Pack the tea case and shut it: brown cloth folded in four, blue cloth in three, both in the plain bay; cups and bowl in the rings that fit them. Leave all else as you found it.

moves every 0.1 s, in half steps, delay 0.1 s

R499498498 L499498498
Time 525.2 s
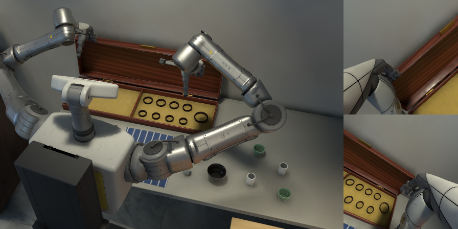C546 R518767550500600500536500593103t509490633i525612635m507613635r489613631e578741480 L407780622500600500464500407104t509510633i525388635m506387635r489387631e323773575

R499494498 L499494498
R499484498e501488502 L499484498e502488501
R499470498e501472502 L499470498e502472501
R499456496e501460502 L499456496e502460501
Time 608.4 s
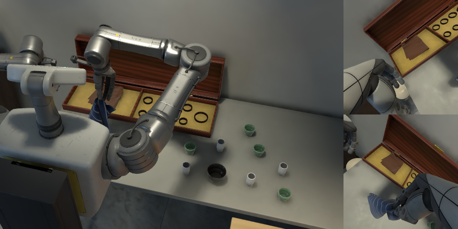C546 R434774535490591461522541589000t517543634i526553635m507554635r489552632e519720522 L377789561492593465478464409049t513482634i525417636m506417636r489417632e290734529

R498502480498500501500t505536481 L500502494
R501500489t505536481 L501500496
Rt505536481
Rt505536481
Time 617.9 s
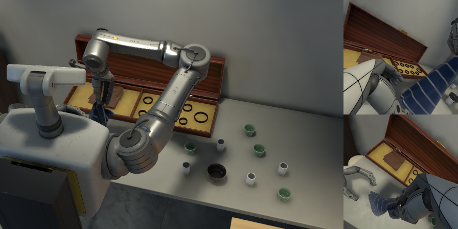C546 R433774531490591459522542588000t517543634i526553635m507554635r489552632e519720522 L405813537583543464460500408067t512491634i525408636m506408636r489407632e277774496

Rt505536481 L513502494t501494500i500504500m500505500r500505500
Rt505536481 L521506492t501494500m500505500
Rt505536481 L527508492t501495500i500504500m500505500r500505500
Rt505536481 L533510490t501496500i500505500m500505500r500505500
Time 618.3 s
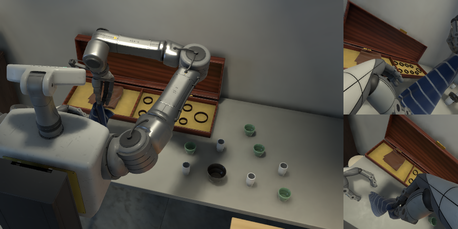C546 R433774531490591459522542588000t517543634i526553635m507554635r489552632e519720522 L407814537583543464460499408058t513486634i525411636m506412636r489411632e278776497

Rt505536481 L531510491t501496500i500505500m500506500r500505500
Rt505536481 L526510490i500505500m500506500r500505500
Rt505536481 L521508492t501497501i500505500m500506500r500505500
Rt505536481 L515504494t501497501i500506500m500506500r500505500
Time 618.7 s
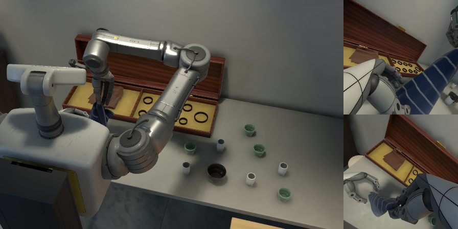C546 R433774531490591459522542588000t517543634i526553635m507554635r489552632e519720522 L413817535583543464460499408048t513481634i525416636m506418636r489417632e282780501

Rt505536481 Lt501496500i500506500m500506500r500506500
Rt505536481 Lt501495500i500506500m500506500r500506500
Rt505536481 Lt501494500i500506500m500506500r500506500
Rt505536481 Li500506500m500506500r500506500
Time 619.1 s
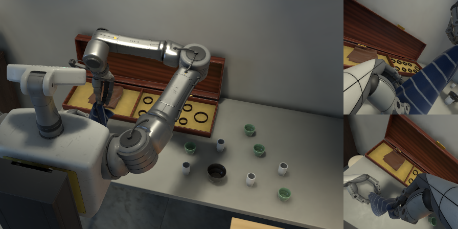C546 R433774531490591459522542588000t517543634i526553635m507554635r489552632e519720522 L415818535583543464460499408036t514477634i525423636m506426636r489424632e283781502

Rt505536481 Lt501495500i500506500m500506500r500506500
Rt505536481 Lt501494500i500506500m500506500r500506500
Rt505536481 Lt501494500i500506500m500506500r500506500
Rt505536481 Lt501495500i500506500m500506500r500506500
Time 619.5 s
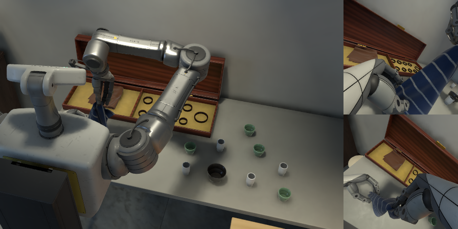C546 R433774531490591459522542588000t517543634i526553635m507554635r489552632e519720522 L415817535583543464460499408021t515470635i525432636m506434636r489432632e283781502

Rt505536481 Lt501495500i500506500m500506500r500506500
Rt505536481 Lt501495500i500506500m500506500r500506500
Rt505536481 Lt501495500i500507500m500506500r500506500
Rt505536481 Lt501495500i500507500m500506500r500506500
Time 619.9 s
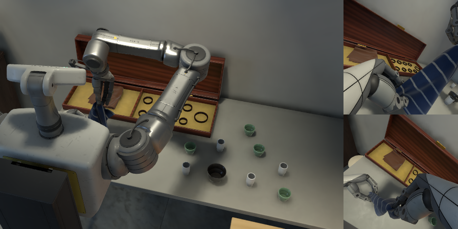C546 R433774531490591459522542588000t517543634i526553635m507554635r489552632e519720522 L415817535583543464460499408008t516464635i525439636m506441636r489440632e283781502

Rt505536481 Lt501495500i500507499m500506499r500506500
Rt505536481 Lt501495500i500507498m500505499r500506499
Rt505536481 Lt501494499
Rt505536481 Lt501493499
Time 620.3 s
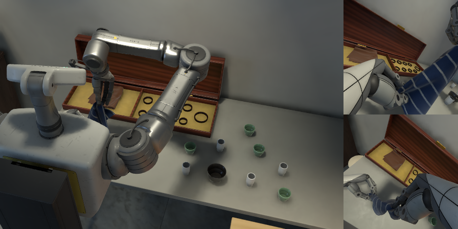C546 R433774531490591459522542588000t517543634i526553635m507554635r489552632e519720522 L415817535583543464460499408000t517461635i525445636m506446636r489446632e283781502

Rt505536481 Lt502486495i498506497m500505497r500501500
Rt505536481 Lt503472488i496514494m499509495
Rt505536481 Lt505460479i494521490m499514492
Rt505536481 Lt505460480
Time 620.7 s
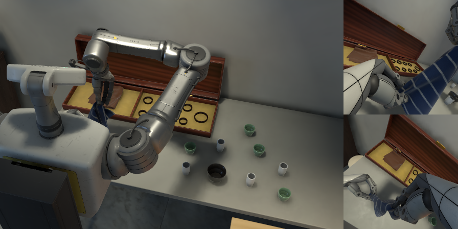C546 R433774531490591459522542588000t517543634i526553635m507554635r489552632e519720522 L415817535583543464460499408000t517459635i526446635m507446636r489448631e283781502

Rt505536481 Lt505462480
Rt505536481 Lt505462480i493523489
Rt505536481 Lt505463480
Rt505536481 Lt505463480
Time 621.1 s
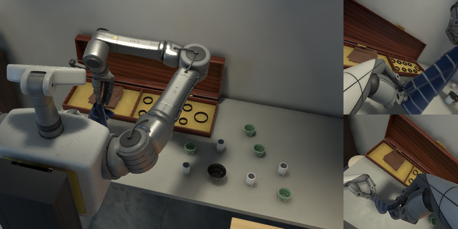C546 R433774531490591459522542588000t517543634i526553635m507554635r489552632e519720522 L415817535583543464460499408000t517457634i526444636m504449635r489449631e283781502

Rt505536481 Lt505463480
Rt505536481 Lt505463480
Rt505536481 Lt505463480
Rt505536481 Lt505463480
Rt505536481 Lt505463480
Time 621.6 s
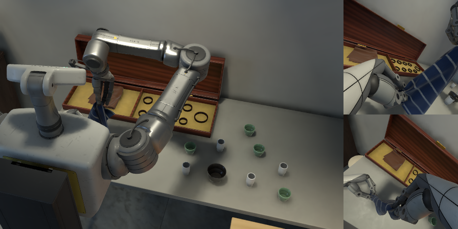C546 R433774531490591459522542588000t517543634i526553635m507554635r489552632e519720522 L415817535583543464460499408000t517457634i526445636m504449635r489449631e283781502

Rt505536481 Lt505463480
Rt505536481 Lt505463480
Rt505536481 Lt505463480
Rt505536481 Lt505463480
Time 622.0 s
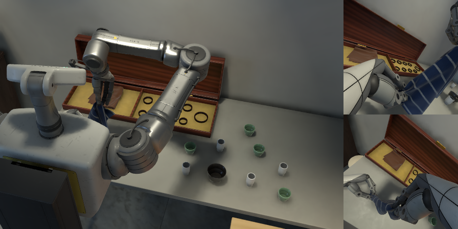C546 R433774531490591459522542588000t517543634i526553635m507554635r489552632e519720522 L415817535583543464460499408000t517457634i526445636m504449635r489449631e283781502

Rt505536481 Lt505463480
Rt505536481 Lt505463480
R501500498t505536481 L498496501501500504500t505463480
R500500500t505536481 L490492503502500508500t505463480
R501500504t505536481 L483490507503500512500t505463480
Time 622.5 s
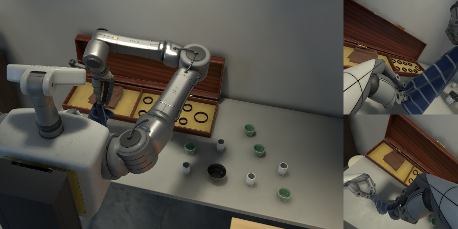C546 R433774531490591459522542588000t517543634i526553635m507554635r489552632e519720522 L415817535582545464460499408000t517457634i526445636m504449635r489449631e283780503

R502500506502500499500t505536481 L476486511503498516500t505463480
R502502506t505536481 L475484514503498518500t505463480
R500502506502500501500t505536481 L473482516504498520500t505463480
R500502508502500501500t505536481 L473480516502498522500t505463480
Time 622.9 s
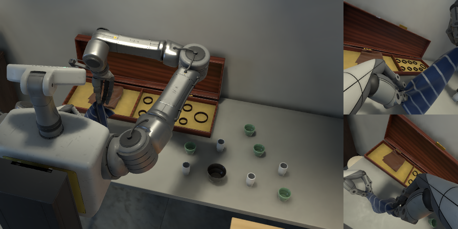C546 R433775533490591460522541588000t517543634i526553635m507554635r489552632e519721522 L408815539576556466462496408000t517457634i526445636m504449635r489449631e280763510

R503502510504500499500t505536481 L474480518502498522500t505463480
R503504510t505536481 L476480519504500522500t505463480
R501504510502500499500t505536481 L476478517504500522500t505463480
R501502512502500501500t505536481 L476478519504498522500t505463480
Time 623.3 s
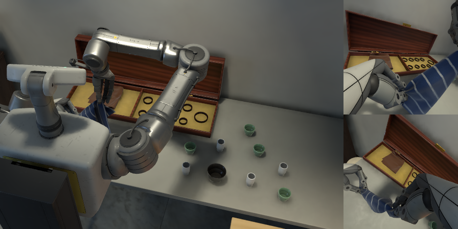C546 R433776535491592461522540589000t517543634i526553635m507554635r489552632e518721522 L403812543567567468463493407000t517457634i526445636m504449635r489449631e280748516

R501502512504500501500t505536481 L478478519502498522500t505463480
R502504514504500499500t505536481 L481476520502500522500t505463480
R502504514504500499500t505536481 L481476522502500522500t505463480
R501504516504500499500t505536481 L483474522502500522500t505463480
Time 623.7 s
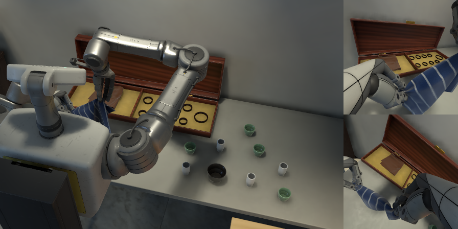C546 R433777539491592463522538590000t517543634i526553635m507554635r489552632e518721522 L398807548557577470466489407000t517457634i526444636m504449635r489449631e282732520

R501504518504500499500t505536481 L484474523502498522500t505463480
R503504518504500501500t505536481 L484474523502498522500t505463480e523434516
R503504518506500500500t505536481 L486474525500500523500t505463480e526438517
R504504520t505536481 L491472526500500523500t505463480e528446517
